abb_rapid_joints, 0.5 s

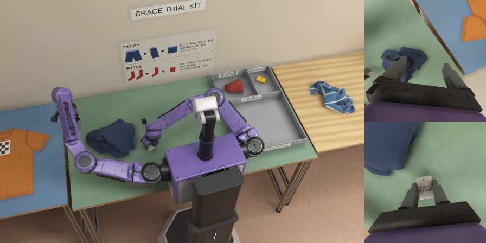R joints 119 -16 70 91 84 71 60, 361 193 53, 25 11 -96, 40 -92 0, 37. L joints 110 71 92 69 -32 -147 3, 493 550 222, 0 0 -100, 82 58 0, 92. Torso joints 645. Base. Camera -767 381 1770, 57 -19 -80, -30 -95 1
T_ROB_R: MoveAbsJ [119.3,-16.0,70.3,91.1,84.1,71.2,59.6], vmax, fine, tool0;
T_ROB_R: g_MoveTo 37.2;
T_ROB_L: MoveAbsJ [110.4,71.0,92.2,69.4,-31.6,-147.5,3.2], vmax, fine, tool0;
T_ROB_L: g_MoveTo 92.0;
Set_torso [645.1];
Set_base [0.0,0.0,0.0];

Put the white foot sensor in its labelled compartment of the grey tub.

T_ROB_R: MoveAbsJ [123.5,-6.7,72.4,98.5,85.8,74.1,57.2], vmax, fine, tool0;
T_ROB_R: g_MoveTo 32.7;
Set_base [0.1,0.0,0.0];
